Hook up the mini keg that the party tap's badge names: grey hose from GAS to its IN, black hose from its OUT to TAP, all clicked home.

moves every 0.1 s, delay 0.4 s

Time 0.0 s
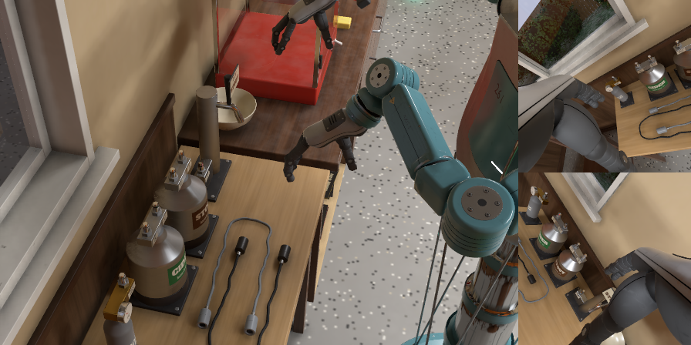C543 R532726598500600500401500484096t515488623i521606624m504606625e610691650 L535725495500600500599500516096t515512623i521394624m504394625e585690432

hold
B503502495
B510506483
B520512467
B530517452
B537521440
B541523433
B542523431
B540522434
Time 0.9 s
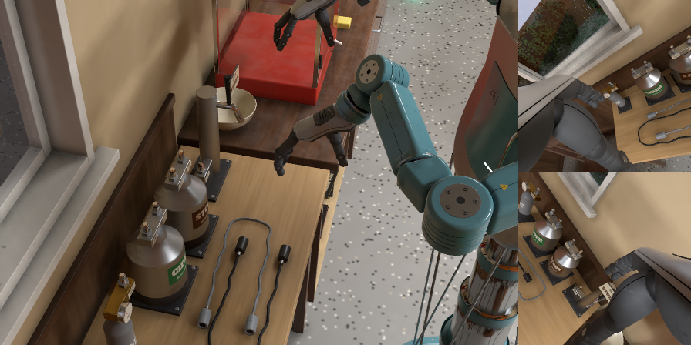C543 R533725603500600500400500493096t515488623i521606624m504606625e614691647 L527725500500600500600500507096t515512623i521394624m504394625e571690432

B535519442
B528516453
B519511467
B509505484
hold
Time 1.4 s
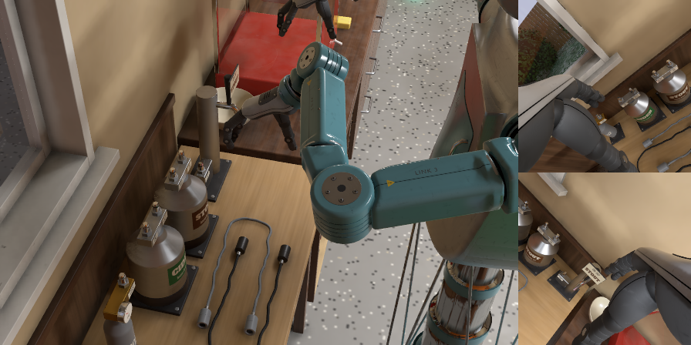C543 R535726614500600500401500516096t515488623i521606624m504606625e624691640 L506725515500600500599500484096t515512623i521394624m504394625e538690438

hold
hold
hold
hold
hold
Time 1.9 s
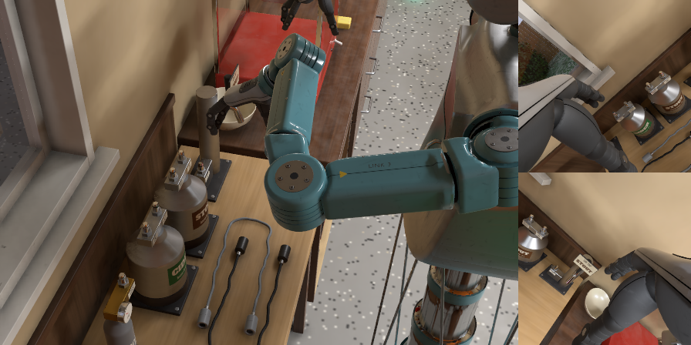C543 R537726619500600500403500524096t515488623i521606624m504606625e629691636 L500725523500600500597500476096t515512623i521394624m504394625e521690444

hold
hold
R500503500 L500503500e501508502
R500507500e500507500 L500507500e501515502
R500512500e500512500 L500512500e501521502
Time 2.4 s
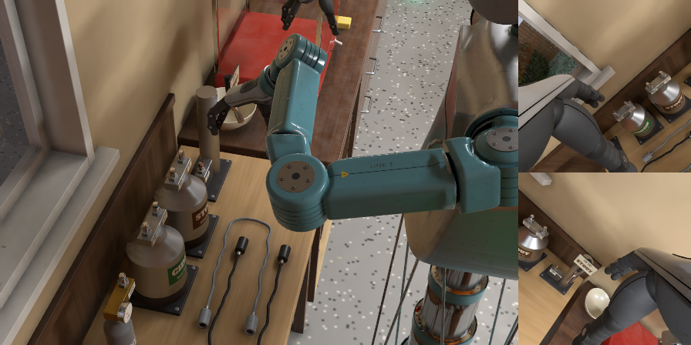C543 R537726618500600500403500524096t515488623i521606624m504606625e629691636 L500725522500600500597500476096t515512623i521394624m504394625e522690444

R500515500e499515500 L500515500e501525502
R499519500e500517501 L500519500e501529503
R499523500e500519501 L500524500e501532503
R500526500e501520501 L500527500e501533502
R500525501e501519501 L500526501e501531502
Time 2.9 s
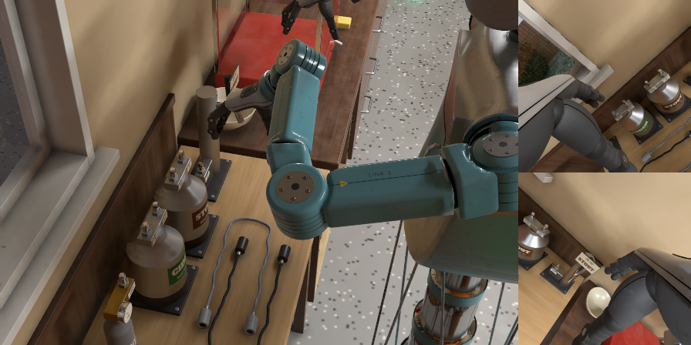C543 R537730618500600500403500524096t515488623i521606624m504606625e629695636 L500729522500600500597500477096t515512623i521394624m504394625e522698445

R500522500e500517501 L500522501e500528502
R500521500e500517501 L500520500e499526502
R500523500e500518501 L500523499e499528502
R500523500e500518501 L499524500e499529502
R500523500e500517501 L499523500e499529503
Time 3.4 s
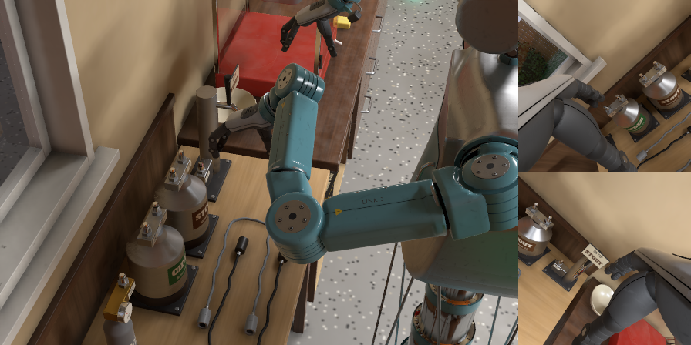C543 R537742619500600500403500524096t515488623i521606624m504606625e629703636 L500741523500600500597500476096t515512623i521394624m504394625e522712446

R500521500e500516501 L500521500e499528503
R500522500e500516501 L501522500e499527503
R500521500e500514501 L500521500e498526503
R500523500e500513502 L500522500e498527503
R500522500e500513502 L500522500e498528503
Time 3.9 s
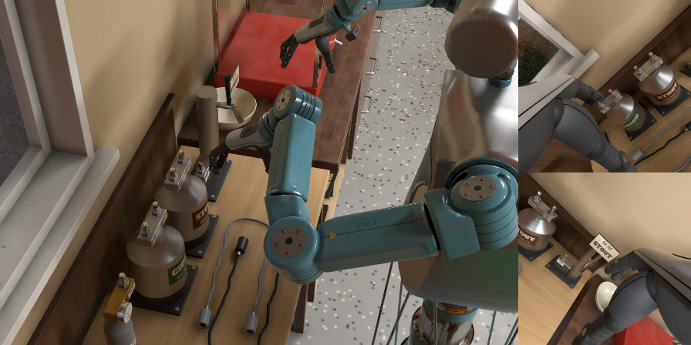C543 R537754619500600500403500524096t515488623i521606624m504606625e629712637 L500753522500600500597500477096t515512623i521394624m504394625e522726447

R500522500e500511502 L500523500e498528503
R500523500e500508502 L500523500e498528503
R500522500e499506501 L500522500e498528503
R500522500e499505501 L500522500e498528503
R500521500e498502501 L500521500500500499500e497527504
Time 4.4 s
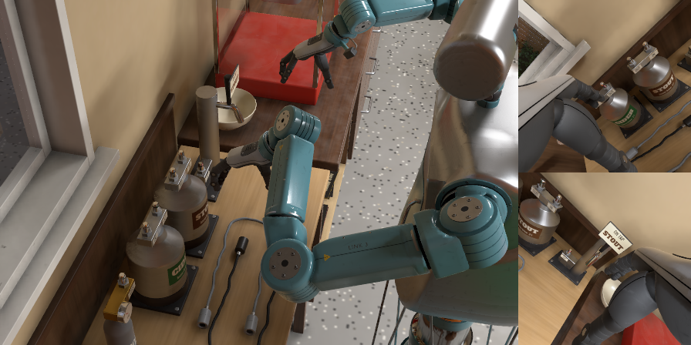C543 R537765619500600500403500524096t515488623i521606624m504606625e629720638 L500764522500600500597500477096t515512623i521394624m504394625e521741448

R500522501500500500500e498502500 L500523500e497528504
R500523500e497503500 L499523500e497529504
R499523500e497504499 L500524500e498530504
R500522500e498504499 L500522500e497528504
R501521500e498506499 L500521500e497528504
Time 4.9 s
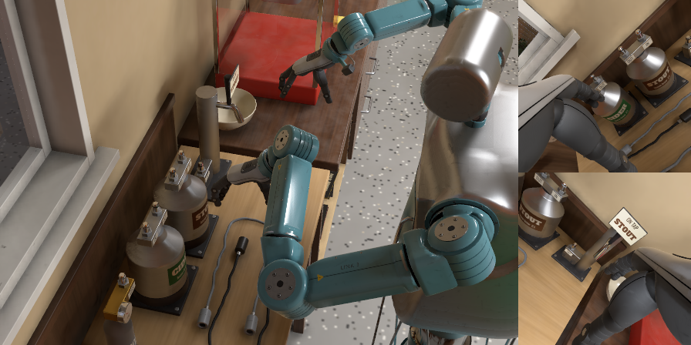C543 R537778619500600500403500524096t515488623i521606624m504606625e629723638 L500777522501600500597499477096t515512623i521394624m504394625e520759450

R500521500e498508499 L500521501e497527504
R500521500e498509499 L500521500e496524503
R500521500e498509498 L500520500e493520501
R500520500e498509498 L500520500e490516500
R500518500e499508497 L500518500e489514500
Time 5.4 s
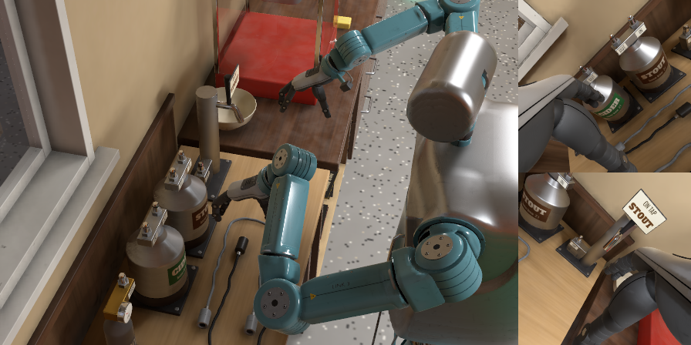C543 R537789619500600500403500524096t515488623i521606624m504606625e628726638 L500789522501600500597499477096t515512623i521394624m504394625e518774452

R500513500e500506497 L500514500e489512501
R501509500e500505497 L501509500500500501500e492508500
R501505500e501503499 L501505499
L501501500
hold
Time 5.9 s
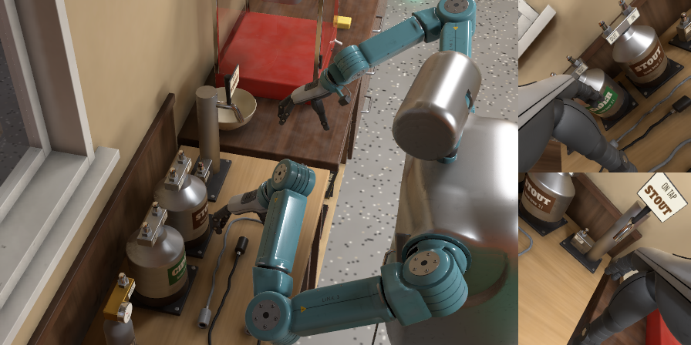C543 R537799618500600500403500523096t515488623i521606624m504606625e627730636 L500798523501600500597499477096t515512623i521394624m504394625e514782452

hold
hold
hold
R499514496499500501500t500502501i500498501m500498500 L497504497499500500500t500498501i500502501m500502500e499497496
R497528491t500507501i500493501m500492500 L494508495498500500500t500493501i500507501m500508500e497494492
R495541483498499500500t500511501i500489501m500488500 L490512492496499501500t500489501i500511501m500512500e496491488
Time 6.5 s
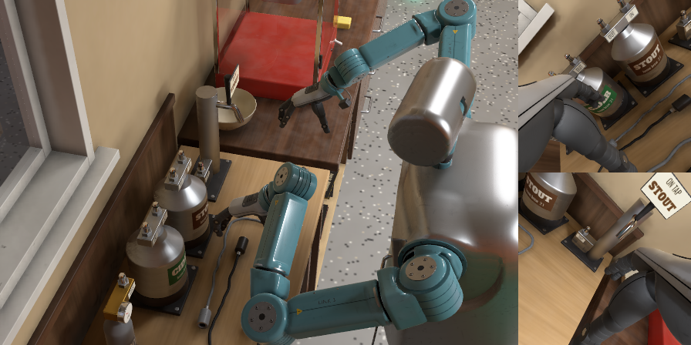C543 R537800618500600500403500524096t515488623i521606624m504606625e627731636 L500799522500600500597500477096t515512623i521394624m504394625e513783452

R492545475497499500500t500512500i500487500m500488500 L487516489495499501500t500488500i500513500m500512500e496489486
R489541465496499501500t500512500i500489500m500488500 L484517487494499501500t500488500i500511500m500512500e496489484
R487532456496499501500t500512500i500489500m500488500 L483518486494499501500t500488500i500511500m500512500e498494486
R485521450496499501500t500507500i500495500m500489500 L482517485494499501500t500498500i500501500m500503500e500498488
R484512447496499501500t500506500i500496500m500495500e469568482 L483517485494499501500t500486500i500508500m500503500
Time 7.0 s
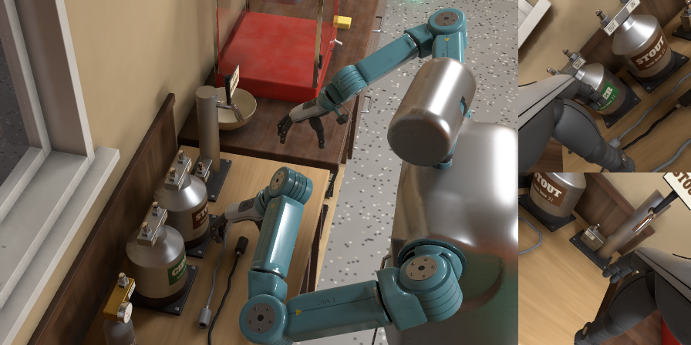C543 R535815612500600497403500523080t515499624i521593626m504595625e622748640 L496804519499600495597500477080t516501624i521407626m504405625e511780447

R483504445496499501500t500504500i500496500m500497500e462557477 L484517486495499501500t500498500i500502500m500502500
R483499444496499501500t500510500i500493500m500497500 L484517487495499501500t500496500i500504500m500505500
R483495445496499501500t500501500i500499500m500498500 L484517487495499501500t500496500i500503500m500502500
R484494445496499501500t500507499i500495499m500497499 L486518488494499501500t501478497i500514498m500506499
R483494445496499501500t500498500i500501500m500501500 L486519488494499501500t499500500i500501500m500502500
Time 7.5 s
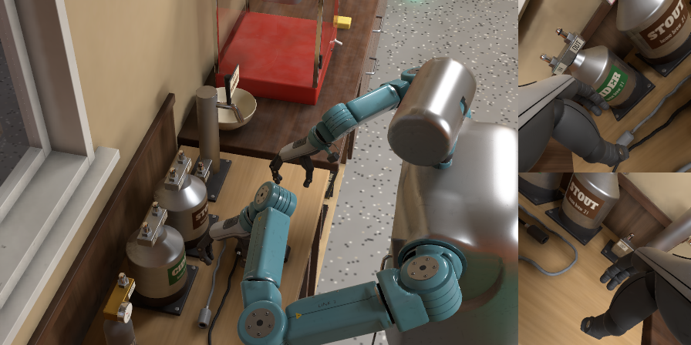C543 R527825586498599490402500521056t515511624i521583626m504582625e608786633 L488812511497599485598500479054t515486625i521418626m504415625e511778442

R483495445495499501500m500501500 L485521488494499502500t499506500
R484500445495499501500 L485525488494499502500
R485507448495499501500t500498500e471516463 L487528489494499502500t500505500
R488512460496499501500 L489525491495500501500
R492513474497499501500 L493520494496500501500
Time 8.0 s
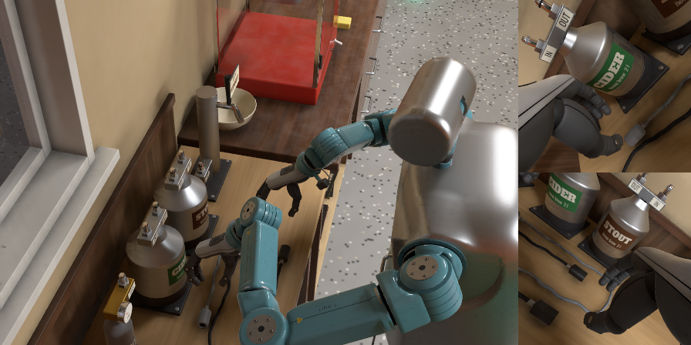C543 R519822560497599483402500520048t515516624i521579625m504579625e590801619 L480821505496597475598499481041t515479624i521424625m504420625e512780440

R497509488 L497511497
hold
L499500500500500500500
R500500500
hold
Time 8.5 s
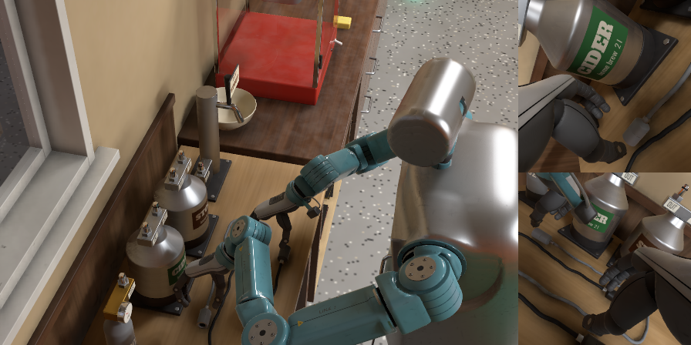C543 R513826539496597477402500518051t515514624i521580626m504580625e577809602 L475833500494594466598500482051t515486624i521420626m504420625e513783439

L501506501t500494500i500505500m500505500
L502517501e502504503
L502525501500499500500i500505500m500505500
L501527501t500496500i500506500m500505500
L501523501t500496500i500506500m500505500
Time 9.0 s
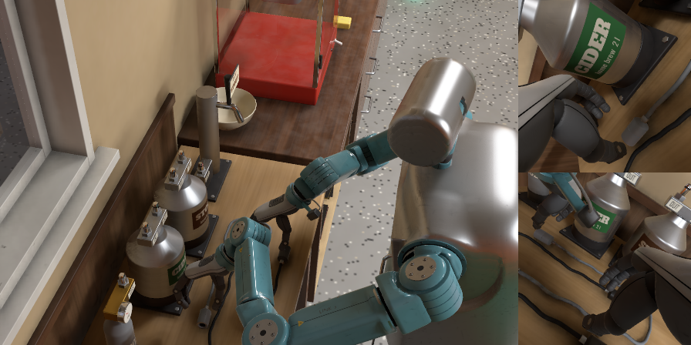C543 R513827539496597476402500518051t515514624i521580626m504580625e577810601 L475834500494594466598500482049t515485624i521421626m504421625e513784440

L501515501i500506500m500505500
L501508500t500496500i500506500m500505500
Lt500496500i500506500m500505500
Li500506500m500505500
Lt502495500i500506500m500505500
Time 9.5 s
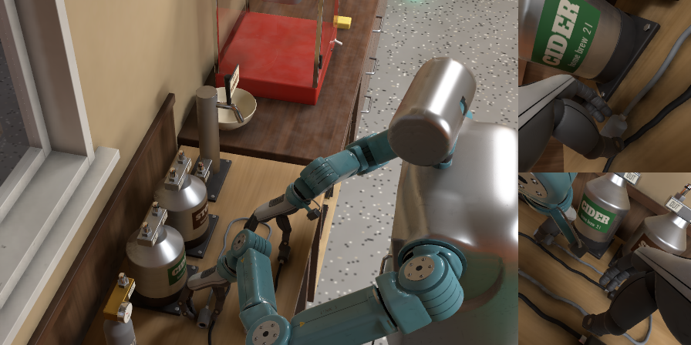C543 R513827539496597476402500518051t515514624i521580626m504580625e577810601 L475845501494594466599500483033t515478624i521431626m504429625e516788441

Lt502495500i500506500m500505500
Lt502499500i500501500m500505500
Lt502497500i500503499m500501500
Lt503485497i500511496m500504498
Lt504473492i499518493m500508496
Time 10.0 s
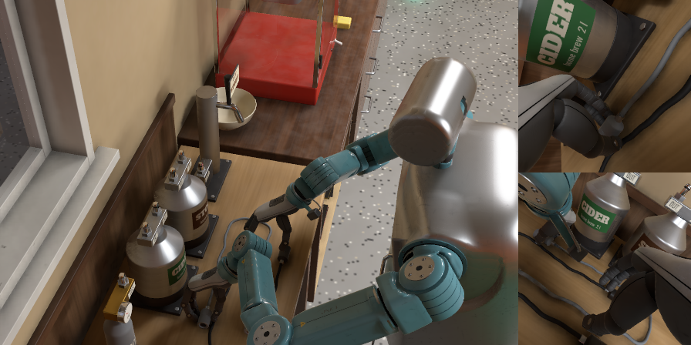C543 R513827539495597476402500518051t515514624i521580626m504580625e577810602 L476845501495594466599500483024t513477625i521438626m504436625e516788441

Lt505464487i498523490m500511495
L499497498
L499487498i495520491
L499473499t506463487i491517493m500511496
L500459500i494519492e491481497
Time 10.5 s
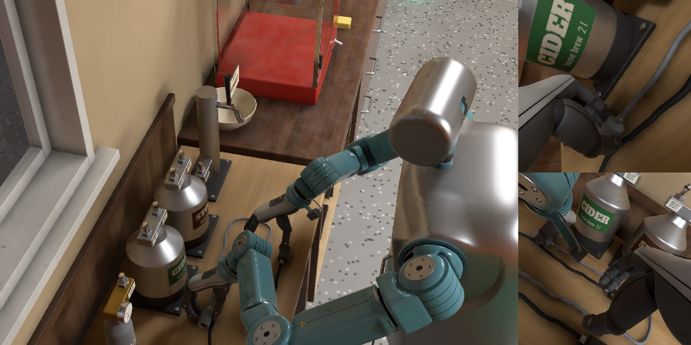C543 R513827539495597476402500518051t515514624i521580626m504580625e577810602 L476845501495594466599499483020t513476624i524442625m504439625e516788441

R498501494 L500452501i500522490
R495504483 L500450501
R493506469 L500450500
R490508459 L500450499i504525489
R488509453 L500454500e492477502
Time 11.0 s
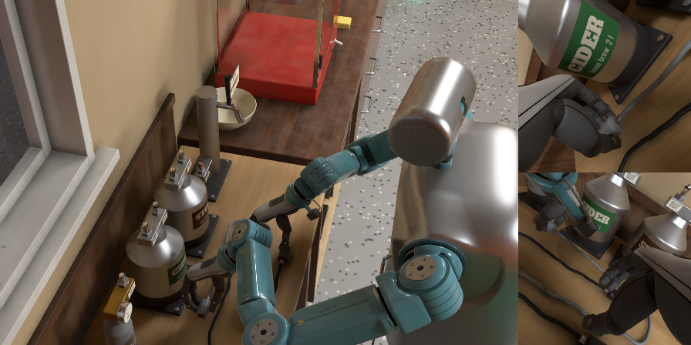C543 R512827538495597476402500518051t515514624i521580626m504580625e577810601 L475830501494594466598500483020t512475625i520441626m503439625e513782440

R488510451 L500462500t503464486m501509496e493476502
R490508456 L500475500e495481501
R492506466 L500489500
R495504479 L500498500
R498502491 Lt503465486i501524489
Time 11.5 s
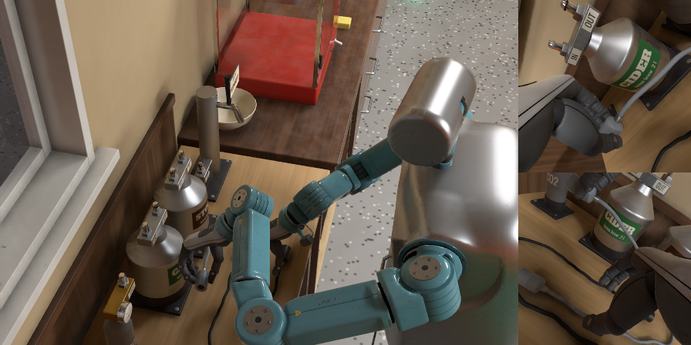C543 R508831520496597477402500518051t515514624i521580626m504580625e570812587 L475808501494594466599500483019t514475625i518441626m503441625e509773440

R499500498
hold
Li498522490m501511495
hold
hold
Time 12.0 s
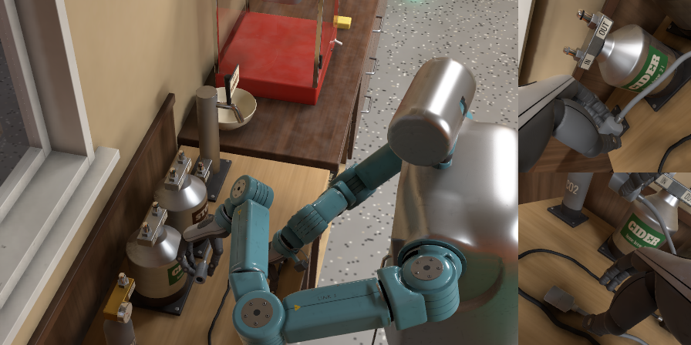C543 R505833508496597477402500518051t515514624i521580626m504580625e565813574 L475803501494594466599500483019t511475624i522441626m503439625e508768441

Lt507465487i502523489
R500501499t500503500i500497500m500497500
R500504494t500505500i500495500m500495500
R500508487t500505500i500495500m500495500e498500493 Li498520492
R499513483t500504500i500495500m500495500
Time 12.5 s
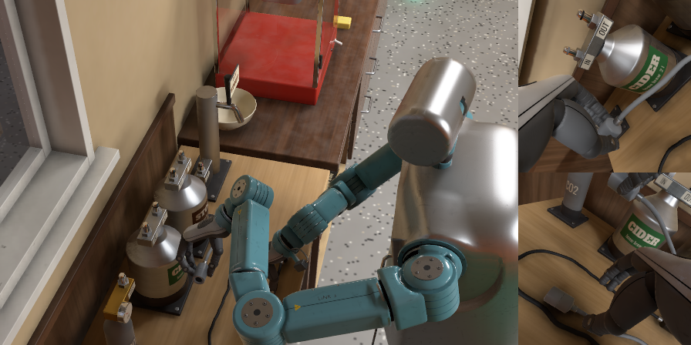C543 R505833508496597476402500518051t515514624i521580626m504580625e565812574 L475803501494594466599500483020t509475624i517441625m503439625e508768441

R499516481t500504500i500494500m500495500 Lt508465487i496518492
R499519482t500504500i500494500m500495500
R499520484t500504500i500494500m500495500e499499492
R499518489t500504500i500494500m500495500e496497498 Lt508465487i501523490
R499513494t500504500i500494500m500495500e496497501 Li502524489
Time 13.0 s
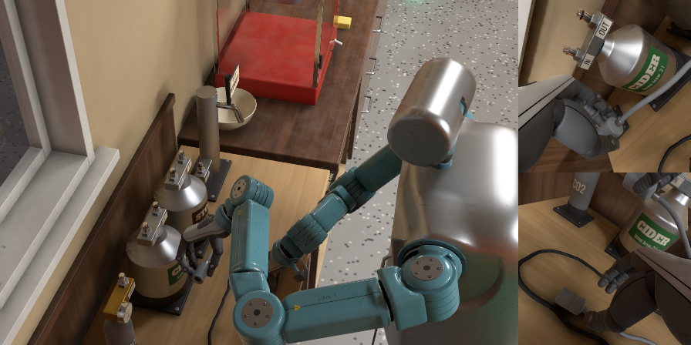C543 R504838501496597476402500518038t515520624i521573626m504573625e565813570 L475804501494594466599500483019t509475624i523443626m504439625e508768441

R500508497t500504500i500494500m500495500e498499501
Rt500504500i500494500m500495500
Rt501500500i500499500m500495500
Rt501502500i500497499m500499500
Rt502515496i500489496m500496498
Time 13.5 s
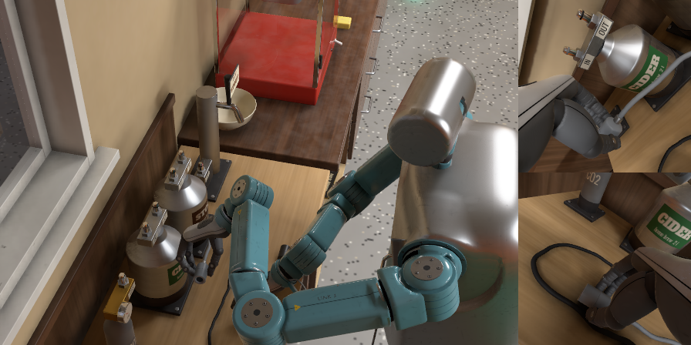C543 R504845496495597476402500518025t515524624i521564626m504565625e564812567 L475803501494594466599500483020t512475624i518441626m503440625e508768441

R500501500t503527492i499481493m500492496 L500498500t504465487
R499491498502499501500t504534487i498477490m500489495e492493501 L500489503502499500500e498489501
R496478495504497503500i498478491e480483501 L501477506504498501500e496478501
R494461492506495504500e467469500 L502463509507497502500e495464502
R494451491507494504500e460457499 L503453511509496503500e496455501
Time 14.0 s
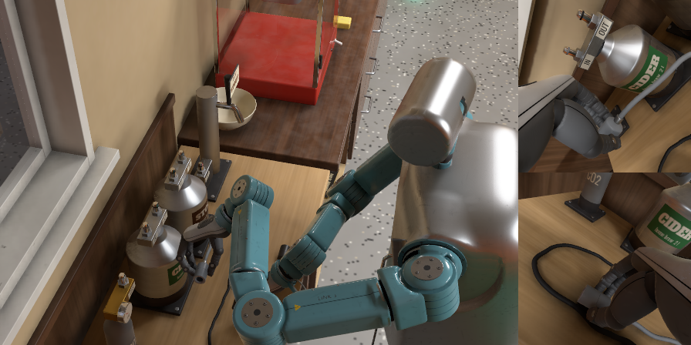C543 R504845496496597476402500518021t514525624i522561625m504562625e564812567 L475803501494594466599500483020t512475624i519441626m503440625e508768441

R494445492509494505500e459447498 L502448510510495503500e499455501
R495445493510493505500e462441497 L501447509510495503500e501466502
R495444495510493506500e467437497 L500448506511495503500e501476501
R495444497510492506500e473433497 L500450504512495503500e502480499
R495444499511492506500e480430498 L499451500512495504500
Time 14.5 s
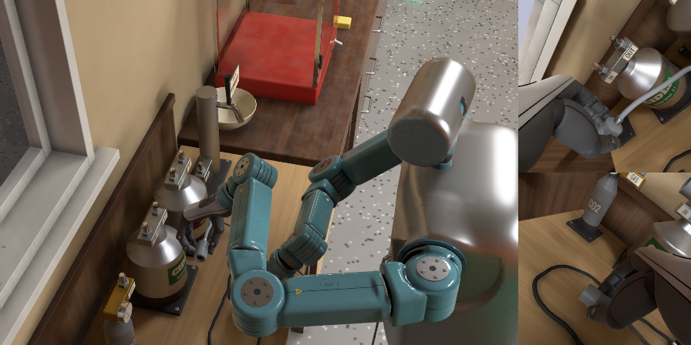C543 R501826493490599486401492510020t516526624i517562625m503561624e547795567 L476784506492597477599506489020t511475624i519441626m503439625e506750441

R496444501512491506500e487427498 L498452497512494504500m501509496
R498445504512491507500e494428500 L497454494513493504500
R498446507513490507500e500433503 L496457491514493505500
R498447511513490507500e506440506 L495460487515493505500
R498450513514490508500e508454509 L493465484516493505500
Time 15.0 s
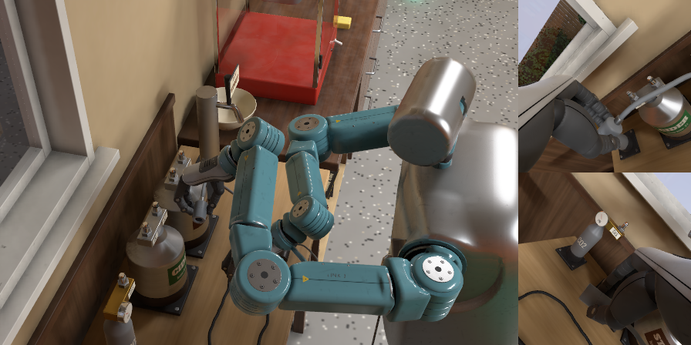C543 R498797492480598503402480493020t516527624i517562625m503561624e535760566 L476758508487599497599513500020t510475624i519441626m504439625e507739441

R499454517514489509500e508468513 L492469481516493505500
R500461520514489508500e507478519 L491477478515493505500
R499465524514490508500e508480521 L490482476515493505500
R499470526514490508500e510480523 L491488475515492505500
R499475528514490508500e511483527 L490492474515492505500
